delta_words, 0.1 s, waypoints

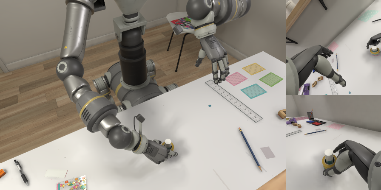R 51 664 379, 42 77 49, 75 1 -66, 42, tips 13 2 105, 12 76 106, 5 37 62, -8 34 55, -18 34 49. L 186 428 517, 0 100 0, -47 0 88, 81, tips 13 10 103, 18 -89 104, 3 -90 105, -11 -90 102, -24 -88 86. Camera 711, -4 71 70, 100 6 0

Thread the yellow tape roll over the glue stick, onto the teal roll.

R left 7 up 11 near 7 ccw 1t500500500i500500500m500500500r500500500l500500500 L right 0
